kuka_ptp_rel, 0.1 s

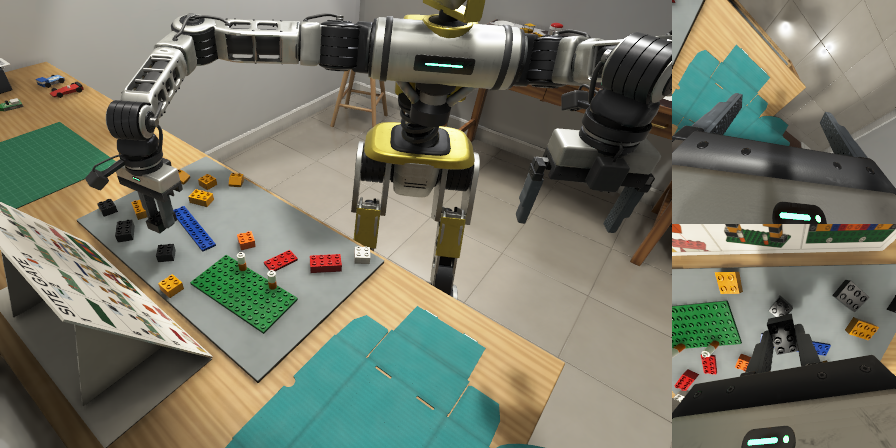R joints 106 82 -114 85 -87 82 23, 397 -521 104, 1 0 -100, -35 -94 0, 30. L joints 114 30 -99 78 -70 98 -132, 499 157 286, 0 0 -100, 0 100 0, 110. Torso joints 387. Base. Camera 991 -116 661, -75 -7 -66, -13 99 3

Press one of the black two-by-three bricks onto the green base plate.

R: PTP_REL {A1 -0.49, A2 -2.88, A3 0.82, A4 1.38, A5 0.18, A6 0.44, A7 -3.25}
R: GRIP(0.4)
L: PTP_REL {A1 0.02, A2 0.04, A3 0.01, A4 0.06, A5 0.00, A6 0.00, A7 0.02}
